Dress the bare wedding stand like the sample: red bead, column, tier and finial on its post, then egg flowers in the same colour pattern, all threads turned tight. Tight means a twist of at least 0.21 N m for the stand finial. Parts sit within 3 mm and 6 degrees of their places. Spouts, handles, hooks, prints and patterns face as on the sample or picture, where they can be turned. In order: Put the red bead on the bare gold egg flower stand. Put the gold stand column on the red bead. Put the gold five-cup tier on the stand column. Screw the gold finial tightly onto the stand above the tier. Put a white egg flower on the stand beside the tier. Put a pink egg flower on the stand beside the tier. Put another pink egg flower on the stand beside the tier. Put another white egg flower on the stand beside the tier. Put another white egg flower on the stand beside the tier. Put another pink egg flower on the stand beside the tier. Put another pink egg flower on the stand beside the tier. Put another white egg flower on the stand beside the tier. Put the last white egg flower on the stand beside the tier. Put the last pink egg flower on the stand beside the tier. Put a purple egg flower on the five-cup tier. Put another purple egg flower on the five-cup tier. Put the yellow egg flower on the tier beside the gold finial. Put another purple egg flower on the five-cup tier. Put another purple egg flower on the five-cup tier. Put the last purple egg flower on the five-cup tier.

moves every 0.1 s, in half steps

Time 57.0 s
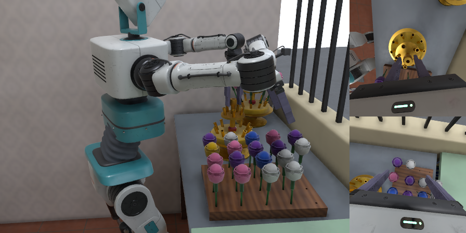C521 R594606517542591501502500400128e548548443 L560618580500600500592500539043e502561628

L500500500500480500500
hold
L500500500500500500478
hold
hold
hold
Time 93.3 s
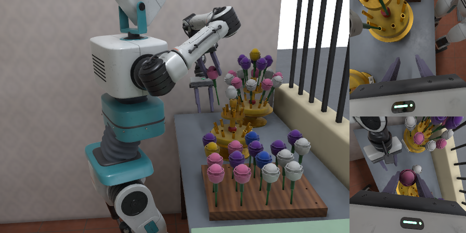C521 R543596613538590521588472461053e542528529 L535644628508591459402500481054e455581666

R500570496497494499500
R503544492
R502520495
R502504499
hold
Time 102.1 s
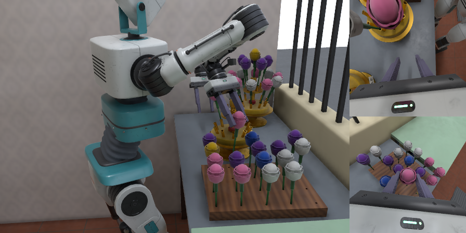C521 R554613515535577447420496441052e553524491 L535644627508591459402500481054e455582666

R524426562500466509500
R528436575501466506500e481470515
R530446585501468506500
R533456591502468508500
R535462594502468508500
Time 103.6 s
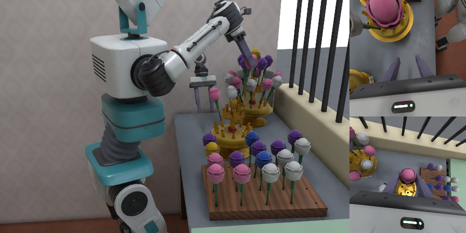C521 R581577592546588489501487401052e542523524 L535644627508591459402500481054e455582666

R527500587503464507500
R523522573503464505500
R518544558503464505500
R512570536503466507500
R505590520502468508500
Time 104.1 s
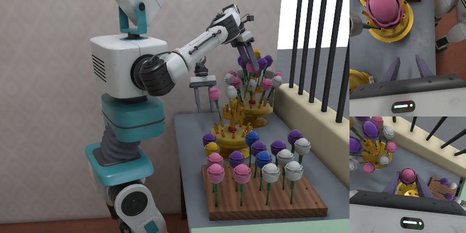C521 R586589608540591505534490407052e542533532 L535644628508591459402500481054e455582666

R500596509501472506500
R497590503501476506500
R495568498503482505500e525522478
R496544495
R496520495500498500500
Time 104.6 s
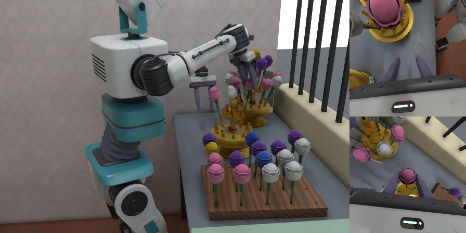C521 R585607608535593513549493413052e549540526 L535644627508591459402500481054e455582666

hold
hold
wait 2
R498506496499500503500
R497514495498500505500
R497518493
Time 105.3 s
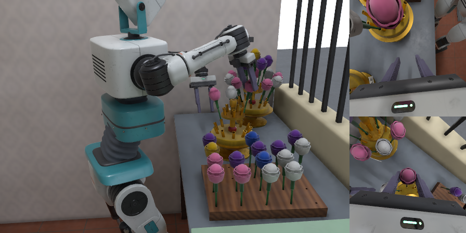C521 R585609607534593512550493414052e550542526 L535644627508591459402500481054e455582666

R494520492
R494524492
R494528492
R492528493
R492522493
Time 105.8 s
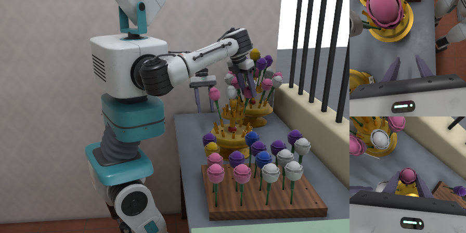C521 R583616605533594512550493414052e551544524 L535644627508591459402500481054e455582666

R496512495
hold
hold
R500500500501500502517
hold
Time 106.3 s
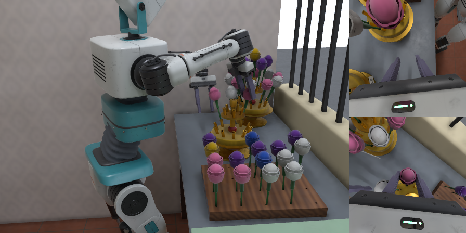C521 R582618605533594512550494413052e552544523 L535644627508591459402500481054e455582666

hold
hold
hold
hold
R504484505
R509466509
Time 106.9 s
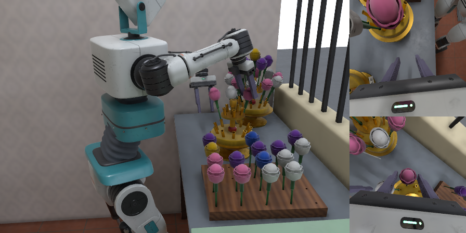C521 R583615606533594512550494413069e552544523 L535644627508591459402500481054e455582666

R513448514499502498500
R515438513499506498500
R513430499500516500500
R513432476502528499500
R516460449503534501500
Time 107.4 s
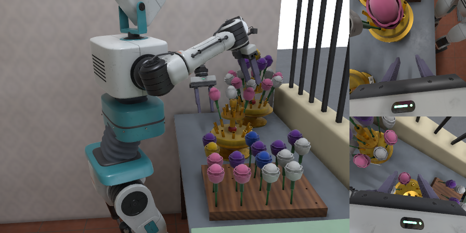C521 R587599604535594507535494407069e548537526 L535644628508591459402500481054e455582666

R523492426503536501500
R530514411502536499500
R531526404502534499500
R529532401500532500500
R529532401500532500500e519496432
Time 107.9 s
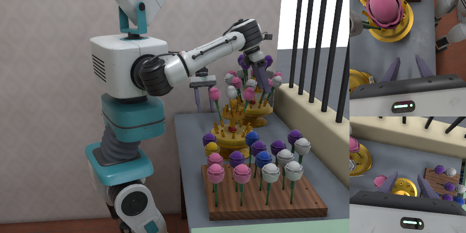C521 R594604578536593497503496400069e555535508 L535644627508591459402500481054e455582666

R529532401501534502500
R529530401501534502500
R529532401500534500500
R528532403500534500500
R528530403502534499500
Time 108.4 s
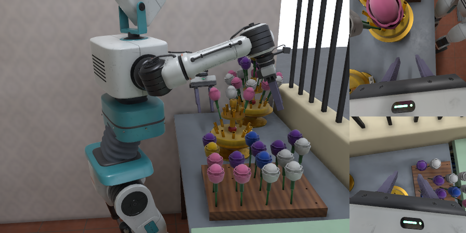C521 R603613551533593488471498404069e559537490 L535644627508591459402500481054e455582666

R527530402503532501500
R527530402501532502500
R528530403500534500500
R528532403500534500500e496512449
R527532406502532499500e495514452
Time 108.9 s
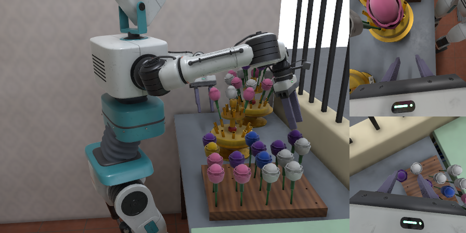C521 R610621524528594480442499418069e559541473 L535644628508591459402500481054e455581666

R523538421502526499500e495516460
R516548440500520500500
R508558470
R503562492
R500554500
